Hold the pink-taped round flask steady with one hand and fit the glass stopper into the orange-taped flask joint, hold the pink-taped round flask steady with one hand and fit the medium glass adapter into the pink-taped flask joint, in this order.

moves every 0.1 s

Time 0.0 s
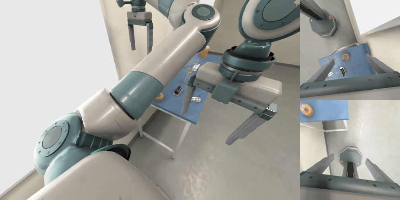C543 R540567293500600500570500429128e595472234 L486547402500600500430500571128e533512339 E545542

R500499498 L500499498
E491500
E468501
E436502
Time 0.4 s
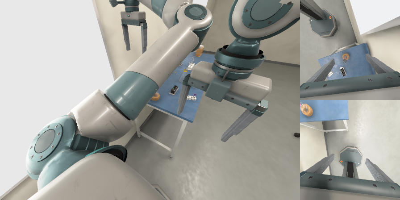C543 R536567296500600500575500434128e594472241 L474547401500600500425500566128e525512341 E541542

E403503
E377504
E362504
E360504
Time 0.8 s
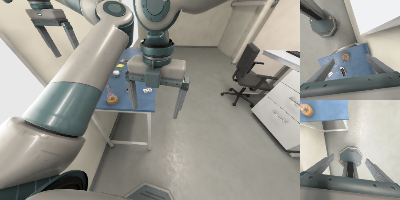C544 R503567305500600500596500473128e579472281 L402547373500600500404500527128e474512342 E516543

E371504
E394503
E428502
hold
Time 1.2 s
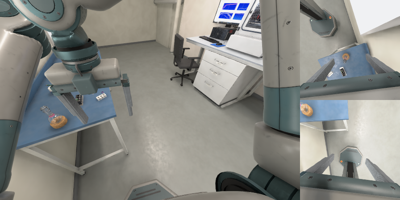C544 R464567297500600500597500524128e543471314 L343546306500600500403500476128e421511315 E486544

hold
hold
hold
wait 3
B501499501
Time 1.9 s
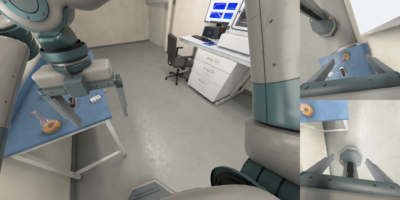C544 R462567296500600500596500527128e540471316 L340546301500600500404500473128e418511312 E484544

B502497504
B504493508
B507489513
B511485517
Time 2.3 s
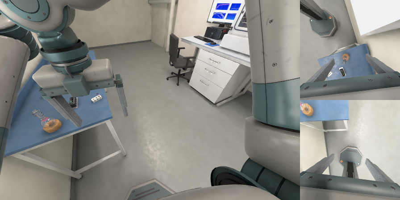C544 R462567296500600500596500527128e540471316 L340546301500600500404500473128e418511313 E484544

B513481521
B515477525
B517474530
B520471534
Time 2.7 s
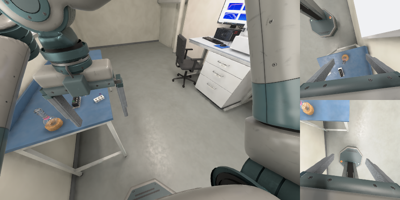C544 R462567296500600500596500527128e540471316 L340546301500600500404500473128e418511312 E484544

B523468537
B525465541
B527462544
B529459548
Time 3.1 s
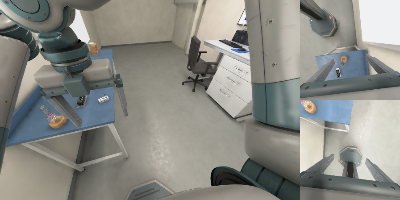C544 R462567296500600500596500527128e540471316 L340546301500600500404500473128e418511312 E484544

B531456551
B533453554
B535451557
B537450559
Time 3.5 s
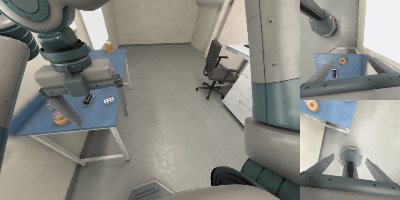C544 R462567296500600500596500527128e540471316 L340546301500600500404500473128e418511313 E484544

B538448561
B539446564
B541444566
B542443567
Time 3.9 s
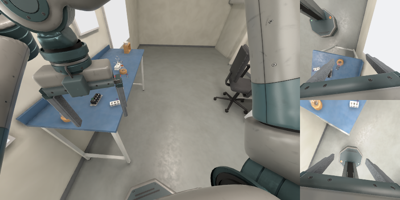C544 R462567296500600500596500527128e540471316 L340546301500600500404500473128e418511312 E484544

B543442568
B543442569
B544441570
B544440571
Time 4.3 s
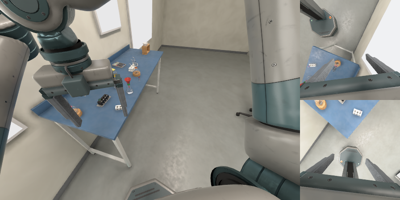C544 R462567296500600500596500527128e539471320 L340546301500600500404500473128e417511313 E484544

B545440572
B545440571
B544440570
B543441570
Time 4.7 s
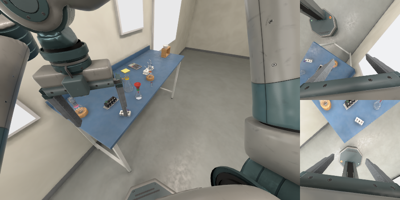C544 R462567296500600500596500527128e540471316 L340546301500600500404500473128e417511312 E484544

B543442569
B543443568
L500499499 B542444567
B540445565
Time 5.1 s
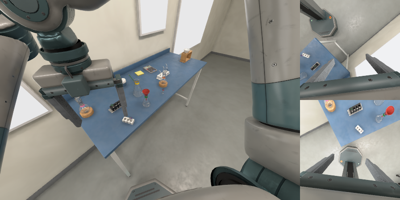C544 R462567296500600500596500527128e539471316 L340546301500600500404500473128e417511312 E484544

B539446563
B538448561
B536450559
B534452556
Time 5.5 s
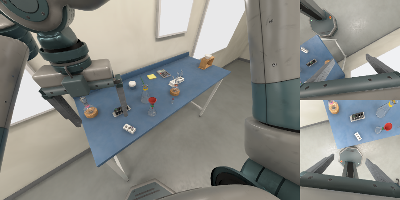C544 R462567296500600500596500527128e539471316 L340546301500600500404500473128e417511312 E484544

B533455553
B531457550
B528460547
B526463543
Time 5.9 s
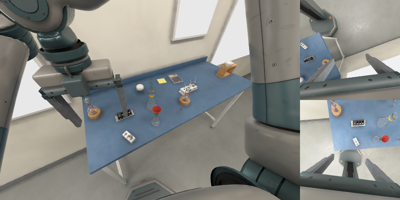C544 R462567296500600500596500527128e540471315 L340546301500600500404500473128e417511312 E484544

B524466540
B522468536
B519472532
B517476528
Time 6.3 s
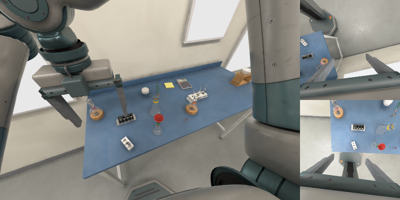C544 R462567296500600500596500527128e540471315 L340546301500600500404500473128e417511312 E484544

B514479524
B512482520
B509486516
B506490512
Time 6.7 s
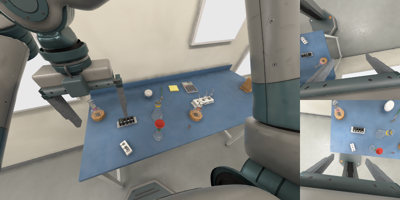C544 R462567296500600500596500527128e540471315 L340546301500600500404500473128e418511312 E484544

B504494507
hold
hold
hold
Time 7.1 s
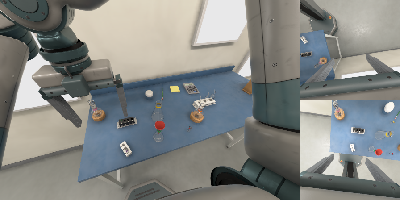C544 R462567296500600500596500527128e540471315 L340546301500600500404500473128e418511312 E484544

hold
hold
hold
Le498505502
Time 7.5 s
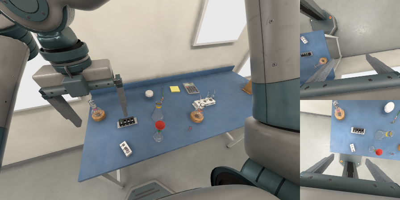C544 R462567296500600500596500527128e540471316 L340546301500600500404500473128e418511312 E484544

Le494512504
Le493517505
L500498499500500501460
L496497501500499503460
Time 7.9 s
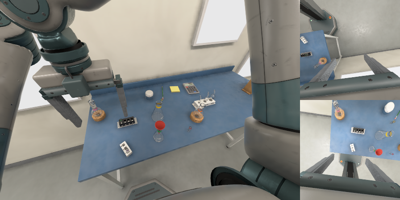C544 R462567296500600500596500527128e540471316 L340546301500600500404500473098e416515313 E484544

L490494504500498508460e504503502
L479490508500497516482e514497502
L468486512500496524500e521501505
L459482516499495532500e523514510
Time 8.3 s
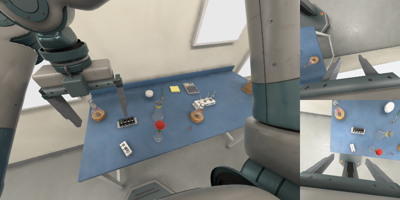C544 R462567296500600500596500527128e540471316 L332544304482598500406483469070e419515314 E484544

L453479518499495538500e517541517
L450477520498496542500e507567521
L451475521498497544500e501579520
L453474521497499544500e499588516
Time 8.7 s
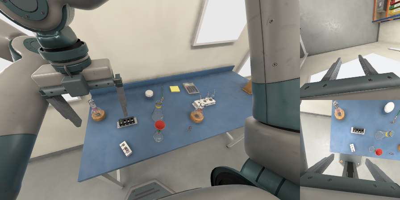C544 R462567296500600500596500527128e540471316 L316537310442582496424445466070e422530319 E484544

L456472520497500544500e495588510
L458471520496502544500e493586504
L461470520496503544500e494583499
L463470521495504544500
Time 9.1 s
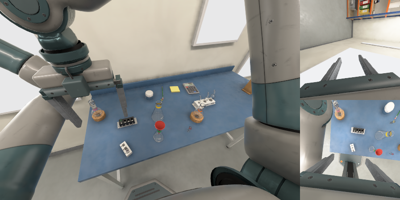C544 R462567296500600500596500527128e540471316 L303529316412547494457415469070e421556321 E484544

L465469522494505544500
L467468523493506544500
L469468525492507543500
L471467526491508543500
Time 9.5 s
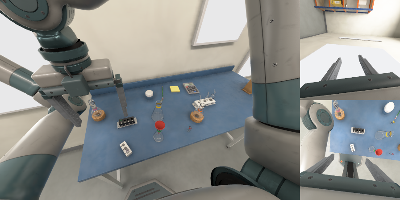C544 R462567296500600500596500527128e540471315 L291519324400502497498403478070e415578317 E484544

L473467527489510543500
L477467528488512542500
L481470526486513541500
L490477522486515540500e431554433
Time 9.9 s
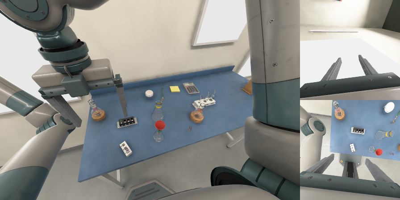C544 R462567296500600500596500527128e540471315 L283509333409460511539409488070e400597305 E484544

R501499500500500500460 L501487516485516539500
R498501503500500500460 L519506508486518537500
R494502507500500500460 L537524501487519535500
R489504514500500500472 L553539498487520533500
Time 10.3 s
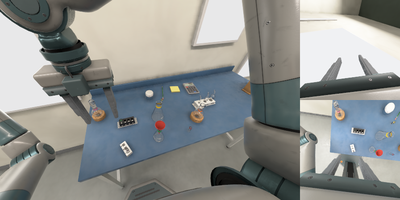C544 R461567298500600500596500527060e540472316 L289511335435432533569429490070e381616281 E484544

R484506520 L563547497488521531500
R478509527e480516512 L567552499487521529500
R473511533e476519513 L569553500487521528500
R468513538e472522514 L569553502485521528500
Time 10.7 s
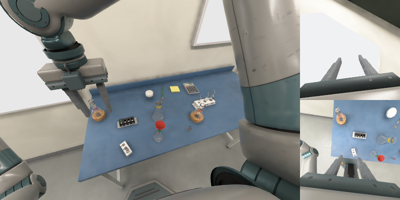C544 R453570306501600499596500527060e534476320 L309527336467422554585451481070e379632256 E484544

R464513541e469525515 L570553504484521528500
R462514544e468528515 L570553505482521528500
R462515544501499501500e466530514 L569553506481522528500
R462515545e466531512 L569552506480522528500
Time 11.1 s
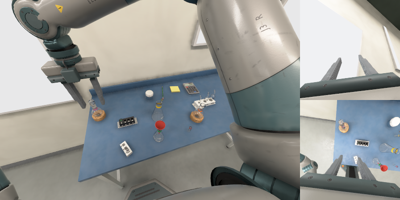C544 R441575320501600499596500528060e525484325 L330544338504430572591472468070e375636236 E484544

R462515545e464532510 L568553507478522528500
R462514545 L568554507477521529500
R462514545 L568555507476520529500
R462515545 L568556507476519528500
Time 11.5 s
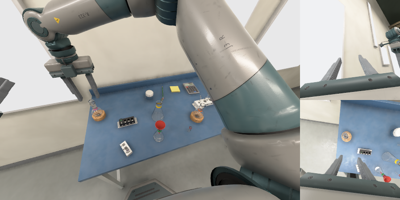C544 R429580335500600499596500528060e514494328 L351561341538455581588490453070e365630221 E484544

R462516544 L568556506476519527500
R465518541 L568557506475518527500
R469519537 L568558506475517527500
R476521529e466535497 L568559506475515525500
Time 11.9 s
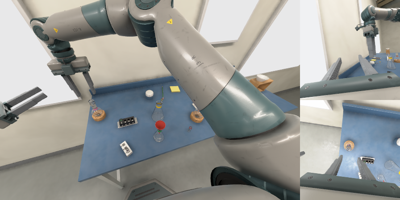C544 R418585348500600499596500528060e502507329 L373579343561491578579499438070e355618215 E484544

R482522522e472529496 L567559506476513524500
R489519513 L568558505477511523500
R494514507501499501500 L567557505479510521500
R498509503 L563552505482508519500
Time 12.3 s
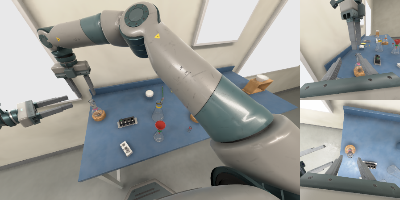C544 R414592353500600499596500528060e496514328 L394597346569524568570500429070e347606217 E484544

R500505501 L555546505484506516500
R501503499 L542533504488504512500
L529521503492503508500
L517512501
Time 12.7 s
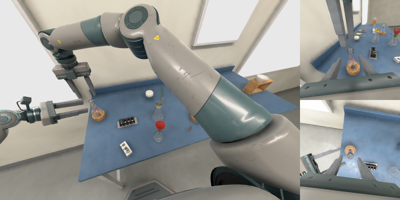C544 R413593353500600500596500529060e495515328 L406608347568541561567500426070e346603225 E484544

R501500499 L510506500
L505503500
hold
hold
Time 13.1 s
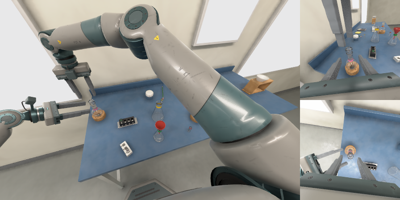C544 R413593353500600500596500529060e495515329 L408610348568542560567500425070e346603226 E484544

hold
L502499499
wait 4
R503498498 L502498499
hold
hold
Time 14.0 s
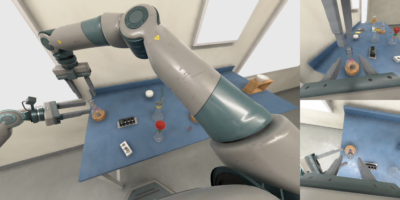C544 R414593352500600500596500529060e496515329 L408610347568542560567500425070e346603226 E484544

L502498499
hold
hold
R502506499500500500486 L506502503500500501472
R503513498 L511505508
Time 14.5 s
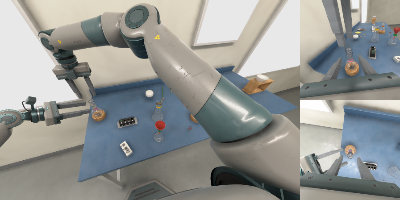C544 R414593352500600500596500529046e496515329 L408610348568542560567500425052e346603227 E484544

R503522498 L518510514
R503528499 L521512517
R502528499 L521512517
R502523499501500500500 L517510514
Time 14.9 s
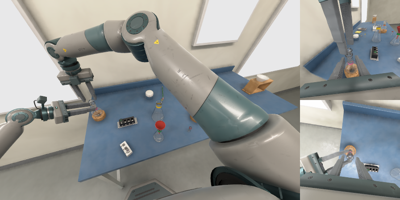C544 R414601352500600500596500529046e496519330 L414613353568542560566500425042e349607232 E484544

R502515498 L512507509
hold
L504500501
R502500499500500500475 L502499500500500500479
